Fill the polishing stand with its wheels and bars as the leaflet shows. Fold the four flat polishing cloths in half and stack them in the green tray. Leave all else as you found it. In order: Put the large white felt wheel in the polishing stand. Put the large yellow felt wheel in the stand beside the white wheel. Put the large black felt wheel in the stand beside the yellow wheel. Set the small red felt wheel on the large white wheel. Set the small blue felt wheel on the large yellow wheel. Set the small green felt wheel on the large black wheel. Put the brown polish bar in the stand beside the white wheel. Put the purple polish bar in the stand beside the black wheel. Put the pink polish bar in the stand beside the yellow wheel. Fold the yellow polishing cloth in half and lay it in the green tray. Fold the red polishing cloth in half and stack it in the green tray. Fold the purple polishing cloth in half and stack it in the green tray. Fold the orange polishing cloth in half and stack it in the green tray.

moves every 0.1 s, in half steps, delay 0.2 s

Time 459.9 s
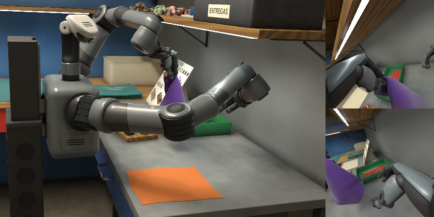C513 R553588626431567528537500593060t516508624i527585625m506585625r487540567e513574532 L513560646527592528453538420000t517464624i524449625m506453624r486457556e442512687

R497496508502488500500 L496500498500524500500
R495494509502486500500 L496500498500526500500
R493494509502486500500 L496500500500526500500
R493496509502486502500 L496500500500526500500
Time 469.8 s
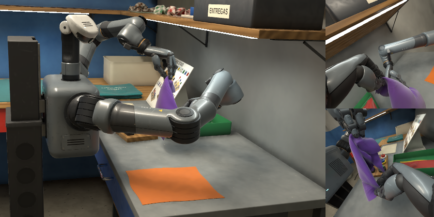C513 R519599631426561472471508595000t516535624i524551625m506550626r487540567e519581546 L509560642536592487408538513000t517464624i524450625m506454624r486457556e420533726

Rt503525490i499487494m500487492r500500497
Rt505535483i498481491m500482488
Rt505536483m500483489r500500497
Ri499482492r500500497
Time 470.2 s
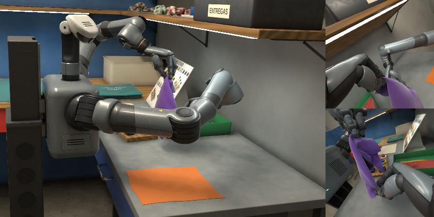C513 R519599631426561472471508595000t516535624i524550625m506549625r487540565e519581546 L509560642536592487408538513000t517464624i524450625m506454624r486457556e420533726

R500502500r500500497
Rr500500497
Rr500500497
R498500498
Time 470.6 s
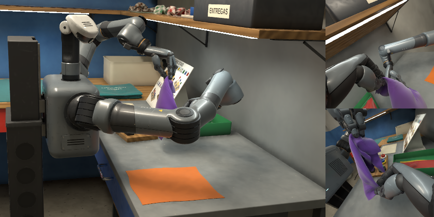C513 R519599631426561472471508595000t517536624i524550625m506548625r487540562e519581546 L509560642536592487408538513000t517464624i524450625m506454624r486457556e420533726

Rr500501497
R498500500
hold
R498502500r500501499
